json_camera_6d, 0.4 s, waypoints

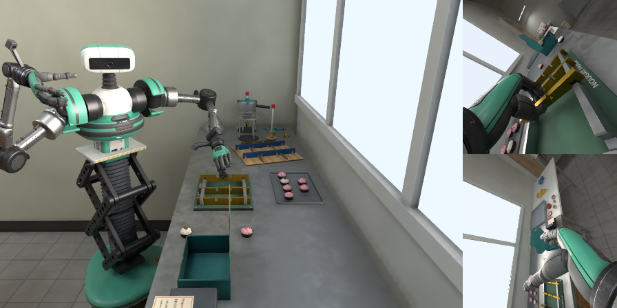R -501 -211 1056, 100 1 8, 6 69 -72, 96, tips 15 -12 123, 21 106 124, 4 106 125, -13 107 122, -28 104 102. L -31 93 1497, 33 94 -6, 0 6 100, 5, tips 15 -37 124, 24 -56 125, 6 -58 125, -10 -43 56, -22 -42 51. Base. Camera 660, 0 -94 -35
{"right": {"position": [-0.501, -0.211, 1.056], "rotation": [0.062, -0.725, -0.686, 0.056, 0.688, -0.723], "gripper": 0.096, "thumb": [0.015, -0.012, 0.123], "index": [0.021, 0.106, 0.124], "middle": [0.004, 0.106, 0.125], "ring": [-0.013, 0.107, 0.122], "little": [-0.028, 0.104, 0.102]}, "left": {"position": [-0.031, 0.093, 1.497], "rotation": [-0.943, 0.331, -0.023, -0.003, 0.059, 0.998], "gripper": 0.005, "thumb": [0.015, -0.037, 0.124], "index": [0.024, -0.056, 0.125], "middle": [0.006, -0.058, 0.125], "ring": [-0.010, -0.043, 0.056], "little": [-0.022, -0.042, 0.051]}, "base": [0.000, 0.000, 0.000]}

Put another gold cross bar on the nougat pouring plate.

{"right": {"position": [-0.502, -0.211, 1.056], "rotation": [0.062, -0.725, -0.686, 0.056, 0.688, -0.723], "gripper": 0.096, "thumb": [0.015, -0.012, 0.123], "index": [0.021, 0.106, 0.124], "middle": [0.004, 0.106, 0.125], "ring": [-0.013, 0.107, 0.122], "little": [-0.028, 0.104, 0.102]}, "left": {"position": [-0.032, 0.100, 1.501], "rotation": [-0.943, 0.332, -0.022, -0.003, 0.059, 0.998], "gripper": 0.000, "thumb": [0.015, -0.052, 0.119], "index": [0.022, -0.049, 0.122], "middle": [0.006, -0.051, 0.122], "ring": [-0.010, -0.044, 0.056], "little": [-0.021, -0.042, 0.052]}, "base": [0.000, 0.000, 0.000]}
